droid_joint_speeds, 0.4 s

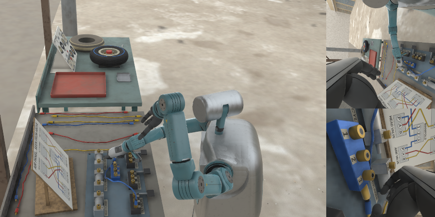R joints 63 27 -63 98 11 -88 23, 604 -190 881, 20 -55 -81, 94 35 0, 14, tips 17 27 106, 17 67 108, 6 44 75. L joints 149 54 -70 83 125 -102 -49, 388 277 1392, 58 5 -81, 0 100 6, 96, tips 15 12 123, 21 -106 124, 4 -106 125. Torso joints 263. Base. Camera 224 1452 2153, 7 -87 -49, -99 -12 7

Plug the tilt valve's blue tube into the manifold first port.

[0.00, -0.03, -0.01, -0.03, -0.04, -0.02, 0.03, 0.86, 0.000, 0.000, 0.000, 0.000, 0.000, 0.000, 0.000, 0.000, 0.000, 0.00, 0.00, 0.00, 0.00, 0.00, 0.00, 0.00, 0.00, 0.000, 0.000, 0.000, 0.000, 0.000, 0.000, 0.000, 0.000, 0.000, 0.000, 0.000, 0.000, 0.000]
